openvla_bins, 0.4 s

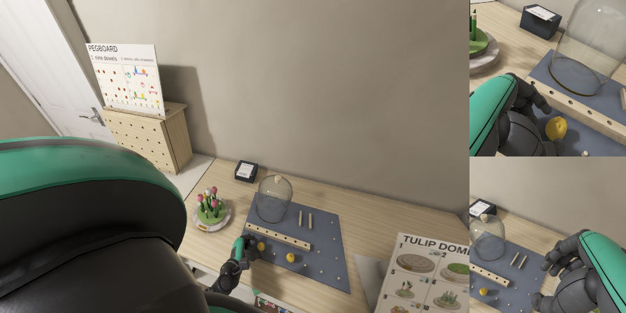R 400 112 237, -40 64 66, 30 -59 75, 30, tips 15 24 125, 21 69 126, 4 70 125, -12 70 122, -28 72 109. L 91 358 622, 80 27 54, 30 59 -74, 22, tips 15 -21 125, 15 -72 125, 6 -43 74, -10 -40 66, -21 -39 59. Base. Head 42 38. Camera 716, 0 -78 -62

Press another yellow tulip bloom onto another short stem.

128 128 128 128 128 128 80 128 128 128 128 128 128 128 128 128 128 128 128 128 128 128 134 129 132 128 128 128 59 128 128 128 128 128 128 128 128 128 128 128 128 128 128 128 128 128 128 128 128
